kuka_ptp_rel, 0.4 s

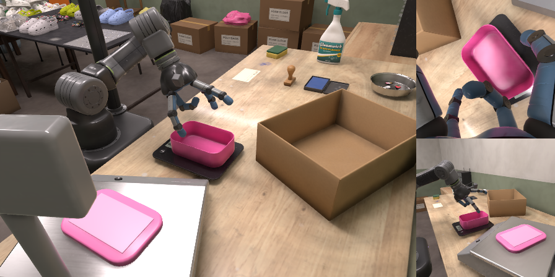R joints -87 77 -125 132 -101 -87 -50, 421 52 1009, 50 -1 -87, -87 0 -50, 78, tips 0 -114 128, 74 0 147, 0 -20 94, -75 0 147. Camera 820 -499 1424, -46 67 -58, 85 53 -5

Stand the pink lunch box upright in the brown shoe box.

PTP_REL {A1 -0.40, A2 0.61, A3 1.20, A4 1.16, A5 1.08, A6 0.85, A7 -0.33}
GRIP(77.7)
